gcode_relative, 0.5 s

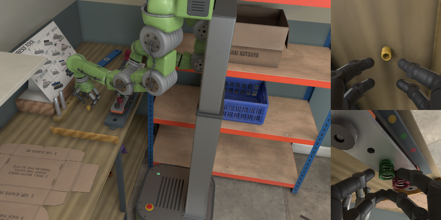R 345 -75 102, 33 46 -82, -81 59 1, 32, tips 18 -24 146, 18 24 146, -18 6 146, -18 -6 146. L 500 -38 52, -4 -19 -98, 98 -20 0, 34, tips 18 25 146, 18 -26 146, -18 -25 147, -18 25 147. Base. Camera -97 1131 985, 13 -78 -62, -98 -19 3

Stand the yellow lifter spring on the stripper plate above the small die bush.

T1 G91 G1 X0.0 Y-0.3 Z18.8 A0.0 B0.0 C0.0 S32.8
T2 G91 G1 X0.0 Y0.0 Z0.0 A0.0 B0.0 C0.0 S34.8
